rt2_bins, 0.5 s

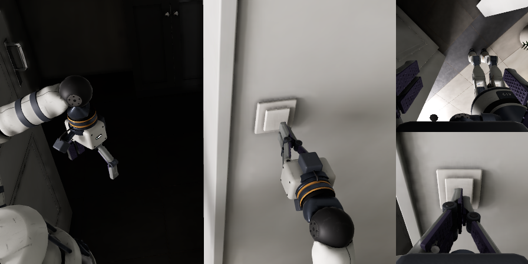R 524 -190 1309, 71 71 0, 71 -71 0, 0. L 340 221 1127, 0 0 -100, 0 -100 0, 120. Camera -78 -406 1874, 60 44 -67, 58 -81 -1

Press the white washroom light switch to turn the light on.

0 142 145 129 128 128 128 255 128 128 128 128 128 128 0
